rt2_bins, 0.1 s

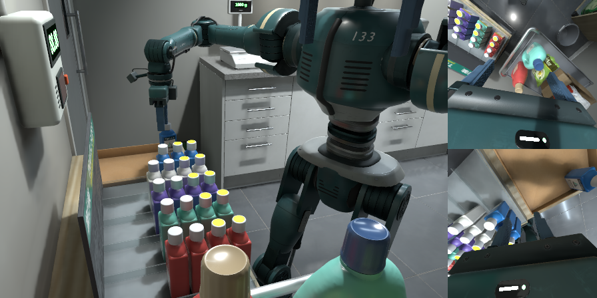R 329 -407 170, 1 0 -100, -67 -74 -1, 47. L 438 199 479, 0 0 -100, 0 100 0, 110. Base. Camera 834 410 529, -61 -67 -42, -74 67 1

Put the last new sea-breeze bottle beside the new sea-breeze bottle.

0 115 111 125 128 128 105 146 128 128 128 128 128 128 0 128 128 128
